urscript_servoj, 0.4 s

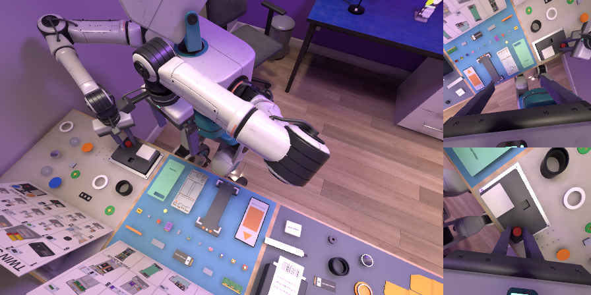R joints 101 38 -108 124 -89 76 16, 354 -132 40, 0 0 -100, 93 -38 0, 33. L joints 136 42 -90 122 -44 98 -97, 269 143 299, 0 0 -100, 0 -100 0, 128. Torso joints 303. Base. Camera 431 459 826, -37 -33 -87, -69 72 2
servoj([1.7714, 0.6708, -1.8909, 2.1556, -1.5473, 1.3211, 0.2707]) # right
rq_move(190) # right
servoj([2.3751, 0.7378, -1.5642, 2.1244, -0.7698, 1.7061, -1.6947]) # left
rq_move(0) # left
set_torso([0.303])
set_base([0.000, 0.000, 0.0000])

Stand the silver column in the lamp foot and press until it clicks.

servoj([1.8323, 0.6942, -1.8727, 2.1682, -1.4788, 1.3491, 0.2479]) # right
servoj([2.3663, 0.8282, -1.5861, 2.1881, -0.7962, 1.7105, -1.6670]) # left
rq_move(32) # left
set_base([0.000, 0.000, 0.0001])
